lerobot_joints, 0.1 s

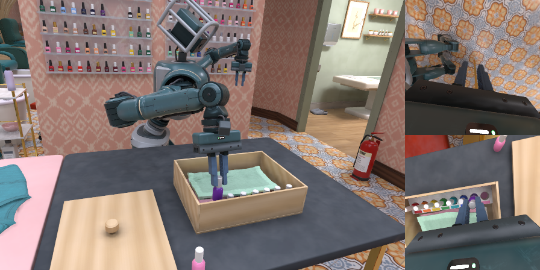R joints 93 123 -75 102 -101 95 44, 183 -678 119, 12 -29 -95, -92 -40 1, 15. L joints 125 65 -94 121 -62 106 -31, 335 264 195, 0 0 -100, 100 0 0, 23. Torso joints 252. Base. Camera 130 -1252 457, 1 93 -36, 100 1 6
{"right_j1.pos": 92.6, "right_j2.pos": 123.1, "right_j3.pos": -74.7, "right_j4.pos": 102.5, "right_j5.pos": -100.9, "right_j6.pos": 94.7, "right_j7.pos": 43.6, "right_grip.pos": 13, "left_j1.pos": 125.0, "left_j2.pos": 64.8, "left_j3.pos": -94.0, "left_j4.pos": 120.8, "left_j5.pos": -62.5, "left_j6.pos": 105.7, "left_j7.pos": -30.8, "left_grip.pos": 21, "t1.pos": 252.5, "forward.pos": 0.0, "left.pos": 0.0, "turn_left.pos": 0.0}

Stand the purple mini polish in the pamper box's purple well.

{"right_j1.pos": 92.7, "right_j2.pos": 123.9, "right_j3.pos": -77.5, "right_j4.pos": 103.2, "right_j5.pos": -101.2, "right_j6.pos": 92.0, "right_j7.pos": 44.0, "right_grip.pos": 9, "left_j1.pos": 125.1, "left_j2.pos": 64.8, "left_j3.pos": -93.9, "left_j4.pos": 120.7, "left_j5.pos": -62.4, "left_j6.pos": 105.8, "left_j7.pos": -30.8, "left_grip.pos": 21, "t1.pos": 251.8, "forward.pos": 0.1, "left.pos": 0.0, "turn_left.pos": 0.0}
